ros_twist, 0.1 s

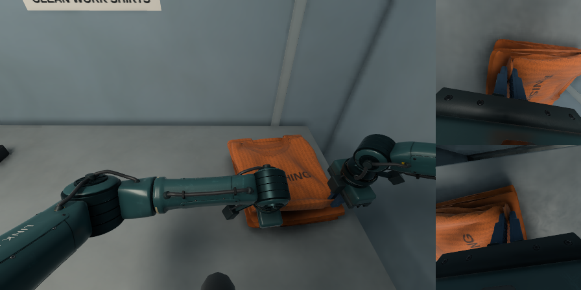R 467 -320 888, 15 -1 -99, -98 -12 -15, 7. L 442 -119 887, 40 -12 -91, 92 12 39, 6. Base. Head 0 40. Camera 114 0 1385, 77 0 -64, 0 -100 0

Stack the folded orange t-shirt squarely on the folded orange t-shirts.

right_twist: {linear: {x: 0.002, y: 0.001, z: -0.004}, angular: {x: 0.02, y: 0.03, z: -0.01}}
right_gripper: {position: 0.030}
left_twist: {linear: {x: 0.002, y: 0.000, z: -0.004}, angular: {x: 0.01, y: 0.03, z: -0.01}}
left_gripper: {position: 0.030}
cmd_vel: {linear: {x: 0.000, y: 0.000}, angular: {z: 0.00}}
head: {pan: 0.00, tilt: 0.00}
